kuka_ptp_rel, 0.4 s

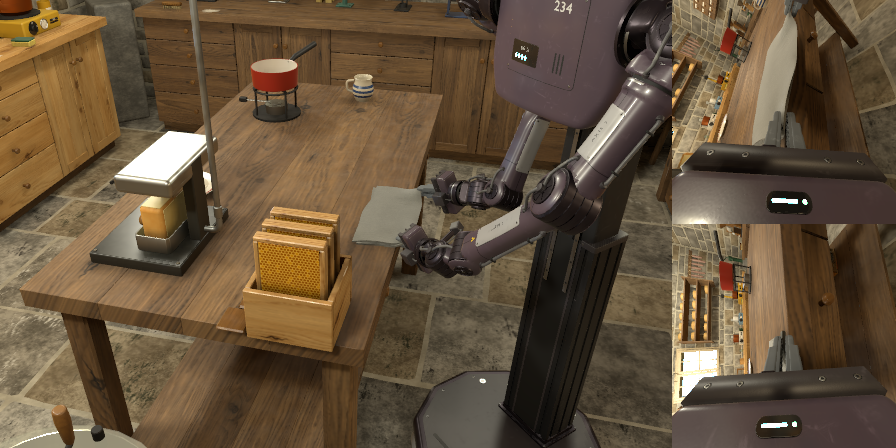R joints -47 -9 1 74 69 7 -45, 17 -434 842, 16 -93 -34, -29 29 -91, 5. L joints 31 -6 -119 47 10 25 -24, 209 -265 834, -16 -92 -35, -38 38 -84, 7. Torso joints 925. Camera 1003 752 1681, -43 -73 -53, -86 51 0

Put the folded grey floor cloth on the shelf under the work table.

R: PTP_REL {A1 -0.23, A2 0.07, A3 -0.17, A4 0.66, A5 -0.06, A6 -0.42, A7 -0.56}
R: GRIP(5.9)
L: PTP_REL {A1 0.28, A2 0.24, A3 0.07, A4 0.37, A5 -0.09, A6 -0.03, A7 0.07}
